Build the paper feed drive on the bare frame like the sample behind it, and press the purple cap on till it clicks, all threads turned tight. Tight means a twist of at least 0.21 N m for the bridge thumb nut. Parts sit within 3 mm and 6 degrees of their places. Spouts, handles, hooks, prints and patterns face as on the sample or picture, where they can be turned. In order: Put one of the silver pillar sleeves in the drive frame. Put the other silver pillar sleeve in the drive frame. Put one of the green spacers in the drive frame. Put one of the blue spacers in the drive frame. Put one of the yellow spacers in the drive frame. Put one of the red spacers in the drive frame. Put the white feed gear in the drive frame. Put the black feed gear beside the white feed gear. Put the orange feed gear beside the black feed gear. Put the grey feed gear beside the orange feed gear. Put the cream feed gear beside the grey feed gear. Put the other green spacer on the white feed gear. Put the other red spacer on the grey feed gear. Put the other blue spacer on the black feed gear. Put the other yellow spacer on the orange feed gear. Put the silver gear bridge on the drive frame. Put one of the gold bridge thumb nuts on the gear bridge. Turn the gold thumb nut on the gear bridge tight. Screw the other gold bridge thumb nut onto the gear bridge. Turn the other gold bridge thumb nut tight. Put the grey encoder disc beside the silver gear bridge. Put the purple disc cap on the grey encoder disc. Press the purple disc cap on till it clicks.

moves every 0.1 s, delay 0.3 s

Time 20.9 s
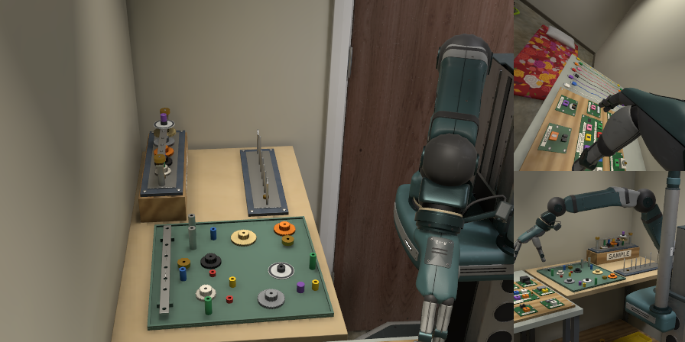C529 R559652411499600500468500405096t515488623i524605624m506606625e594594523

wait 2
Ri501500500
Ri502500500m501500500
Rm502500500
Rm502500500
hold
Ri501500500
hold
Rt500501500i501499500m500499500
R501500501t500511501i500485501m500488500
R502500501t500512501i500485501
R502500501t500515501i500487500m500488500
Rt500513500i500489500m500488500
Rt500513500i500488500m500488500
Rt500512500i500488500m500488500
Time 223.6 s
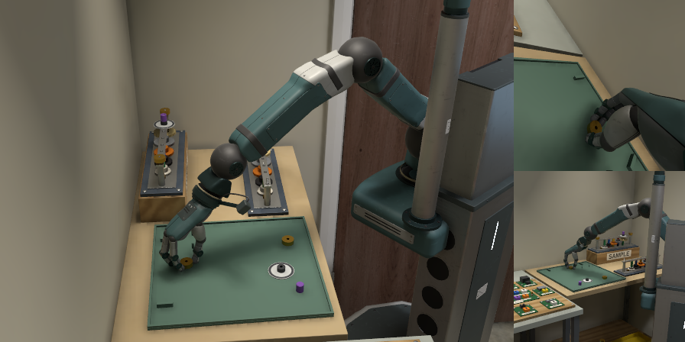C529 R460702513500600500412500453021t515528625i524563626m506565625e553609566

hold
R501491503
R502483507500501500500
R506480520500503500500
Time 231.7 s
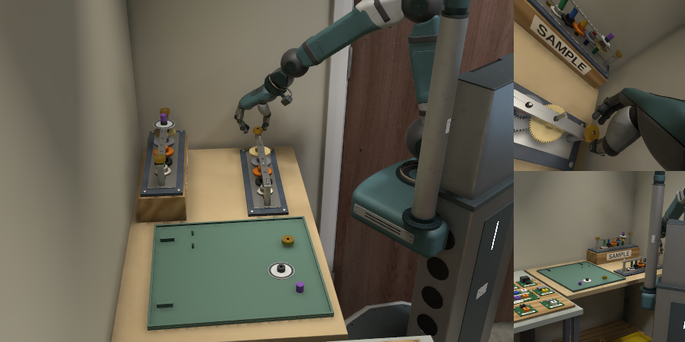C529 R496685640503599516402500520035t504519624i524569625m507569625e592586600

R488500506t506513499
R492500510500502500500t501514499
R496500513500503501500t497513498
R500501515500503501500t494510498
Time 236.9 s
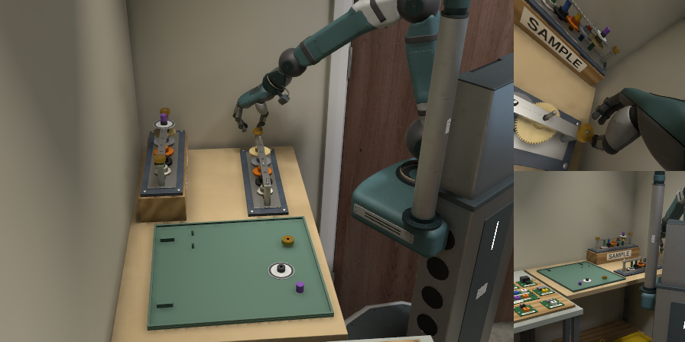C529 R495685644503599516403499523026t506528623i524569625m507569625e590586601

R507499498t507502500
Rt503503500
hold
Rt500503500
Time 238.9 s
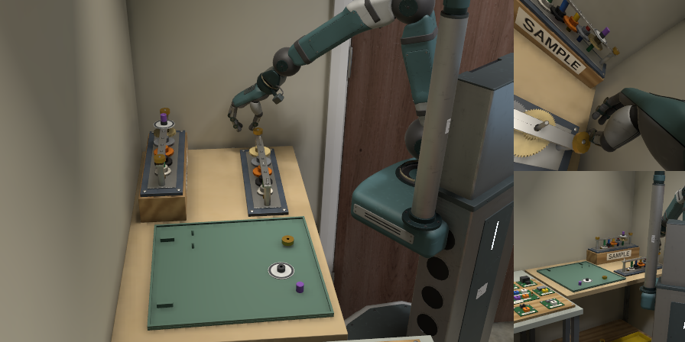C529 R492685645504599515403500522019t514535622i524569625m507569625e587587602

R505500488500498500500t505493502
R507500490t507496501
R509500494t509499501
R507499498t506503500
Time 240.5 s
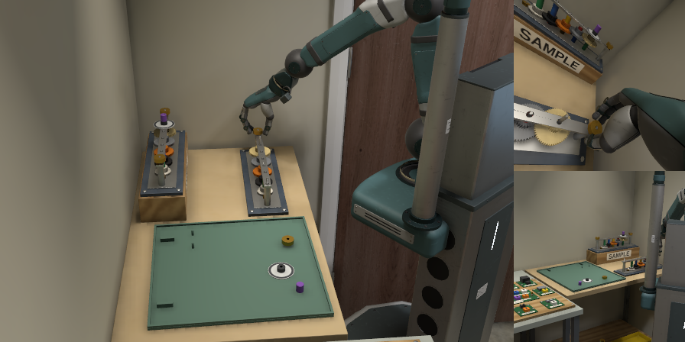C529 R499686640501600503407500538030t515524625i524569625m507569625e594586600

R491500503500499500500t500501499
R492500493501497500500
R495500491501497500500t502503499
R496500490500498500500t506505500
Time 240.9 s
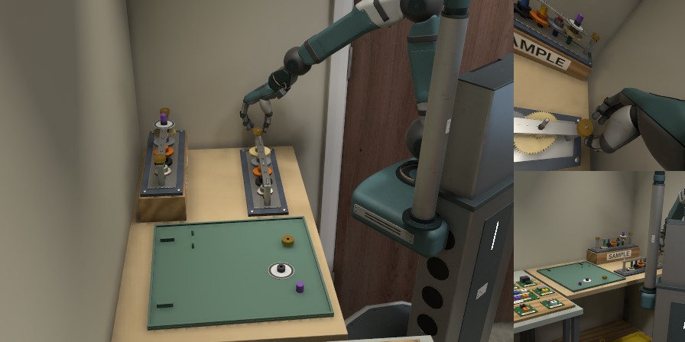C529 R498686646500600500411500547031t515523625i524569625m507569625e591586601

R495499489500498500500t509507500
R493499490500498501500t512509500
R492500491500498501500t513513499
R498500491t512516498
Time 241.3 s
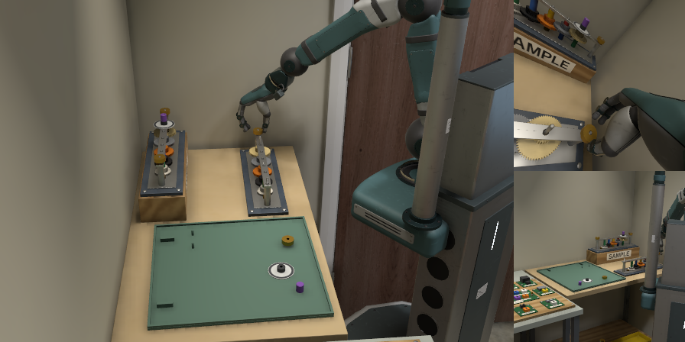C529 R496686643501600500410501543036t507518624i524569625m507569625e590586601

R506499492500499500500t506516497
R513499500500501500500t501509498
R514500510500503500500t496498501
R508500520500505500500t494494502
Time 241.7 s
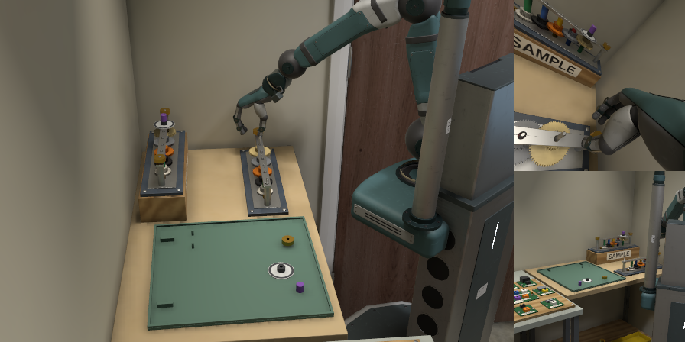C529 R494686639500600500408500540031t519523624i524569625m507569625e591586601

R501500525500505500500t493493501
R494501516t493498500
R490500503500499500500t496499500
R492500494t498500500
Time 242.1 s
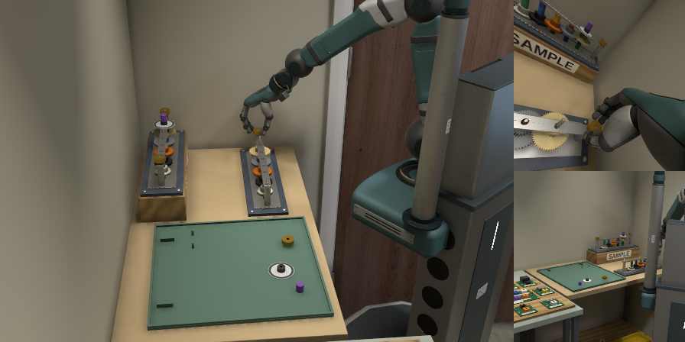C529 R499685642500600500410500544029t520525625i524569625m507569625e593586600

R495500491500498500500t501502500
R496500490500497500500t505504500
R495500489t509505500
R494500490500498501500t512507500
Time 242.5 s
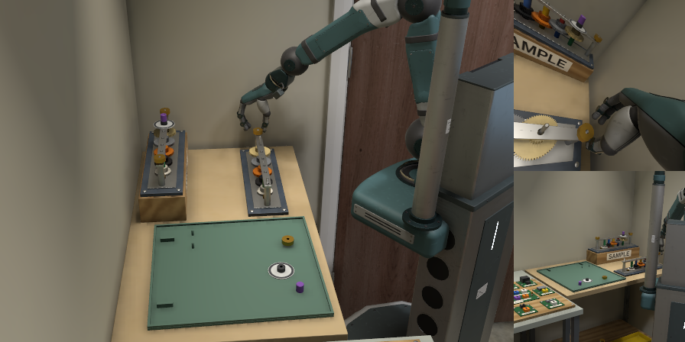C529 R496686645500600500411500545034t509520625i524569625m507569625e590586602

R494499490500498501500t516510500
R499499490t518514499
R505499491500499500500t519517499
R512500500500501500500t509513498
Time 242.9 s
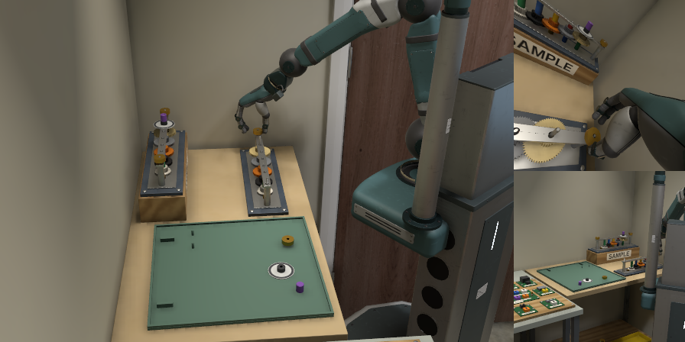C529 R495686641500600500409500541039t503515624i524569625m507569625e590586601

R514500511500504500500t498501500
R508500521500506500500t494496501
R501501525500506500500t492494501
R494500516500503500500t492498500
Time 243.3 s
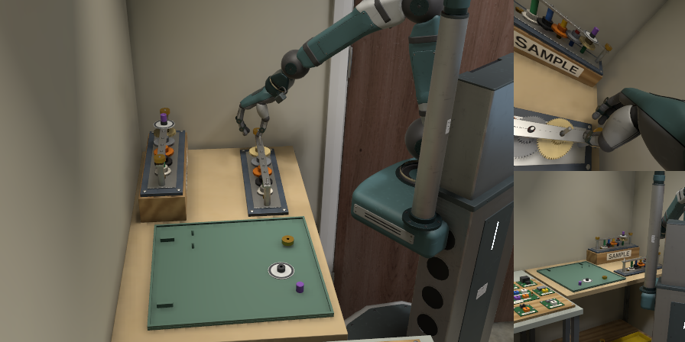C529 R497686638500600500408500540025t523529623i524569625m507569625e593586600

R490500503500499500500t494501500
R492500494
R495500491500497500500
R496500490500497500500t505505499
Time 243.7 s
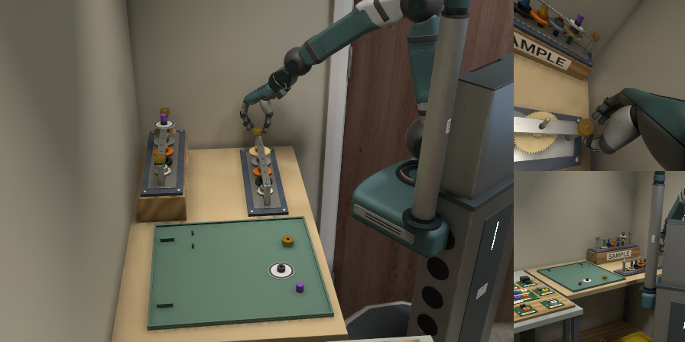C529 R498686646500600500411500546031t515522625i524569625m507569625e591586601

R495500489500497500500t509506500
R494500490t513506500
R494499490500498501500t517508501
R499499489t520511500
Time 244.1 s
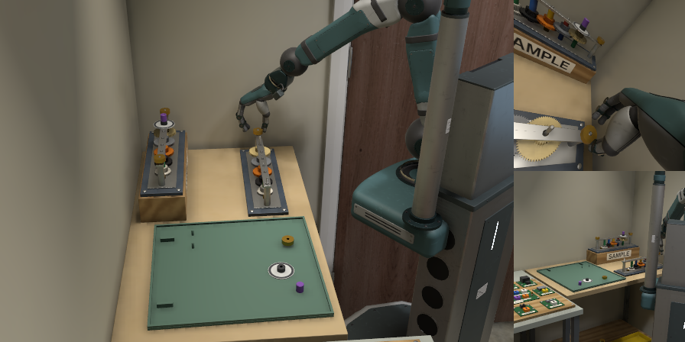C529 R496686643501600500410500543034t503520624i524569625m507569625e590586601

R506499489t524515500
R511499500500502500500t520517498
R514500511500503500500t504503500
R509500510500503500500t496496501
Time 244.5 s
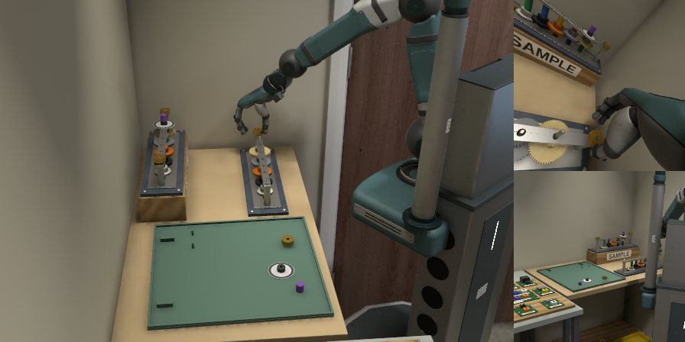C529 R495686639500600500408500540038t507516624i524569625m507569625e591586601

Rt492494501
Rt493495501
R501500501
hold
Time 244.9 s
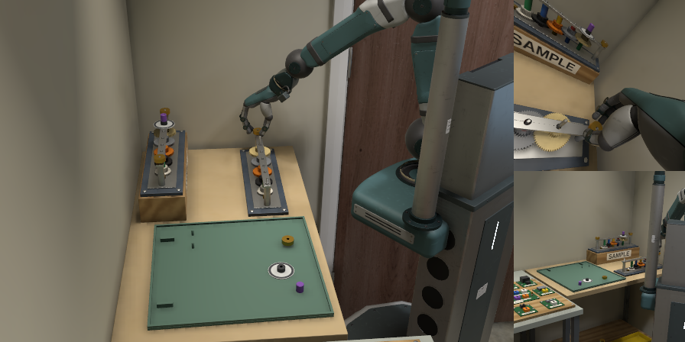C529 R499686640500600500409500542025t522529624i524569625m507569625e594586600

hold
R499500498507489497500
R499500497514478495500
R500500496518474495500
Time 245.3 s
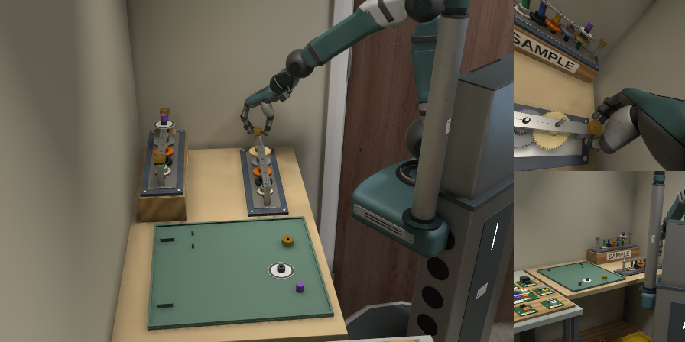C529 R499686640500600500410500543030t515524625i524569625m507569625e594586600

R501500496520473497500
R501501496522473499500
R501502496524473501500
R503503496527473504500
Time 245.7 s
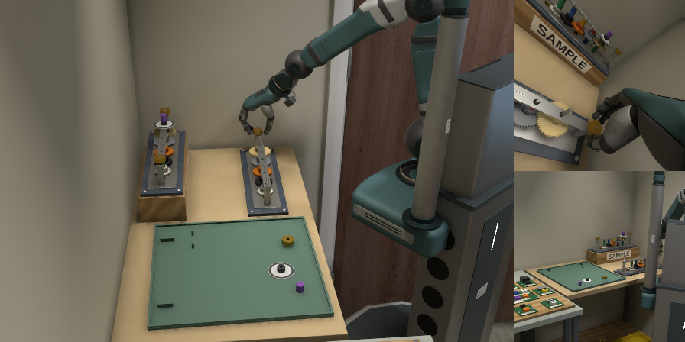C529 R499686640503598517402500519030t515524625i524569625m507569625e594585599

R504502495529475507500t500506500i500495500m500495500
R503501497519485505500
R501501499507495502500t500506500i500495500m500495500
Rt500505500i499500500m500501500
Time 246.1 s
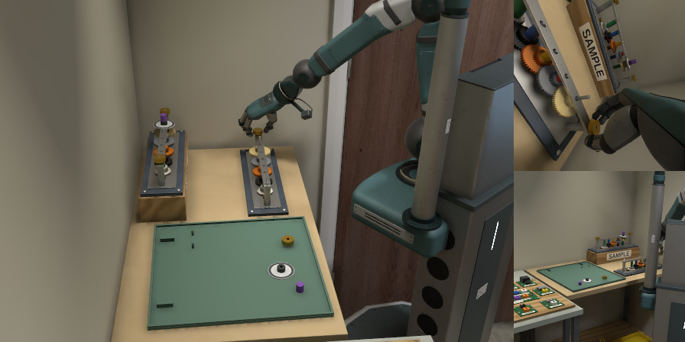C529 R499686640489586550402500479030t515524625i524569625m507569625e597585597

R500500500t501506498i499497499m500497499
Rt502516495i498491498m499492497
Rt503525491i498486496m499487495
Rt503527490i498486496m499487495
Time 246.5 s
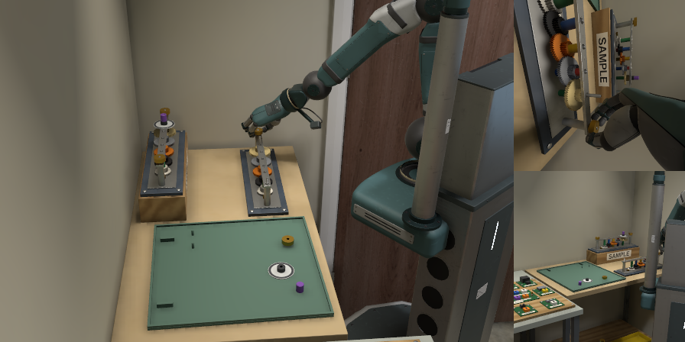C529 R499686639477575562406500465023t515528625i524566626m507567626e599585597

R500500500498501499500t503527490i498486495
R498499502488509496500
R497498503477518494500i498486495
R497497504474523495500
R498497504478522497500
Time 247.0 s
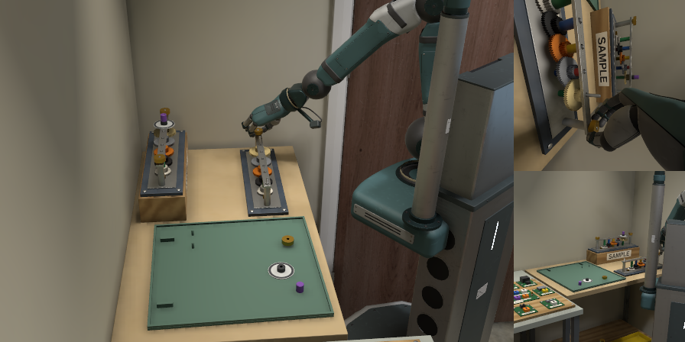C529 R499686640479577560405500467019t514530624i524564625m506564625e599585597

R499498502487514498500t507528489
R500498501495506499500
hold
R500499501t510527490i498488496
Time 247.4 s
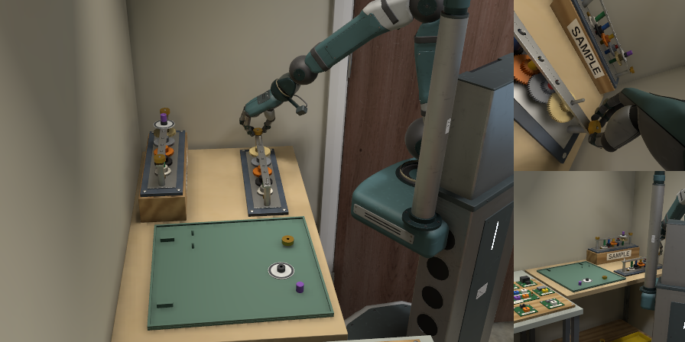C529 R499686640498593536400500495018t510530624i524563625m506563624e596585598

R500499501498503501500
R500498503489514502500t511528489
R500498505480527503500
R500498505476534505500
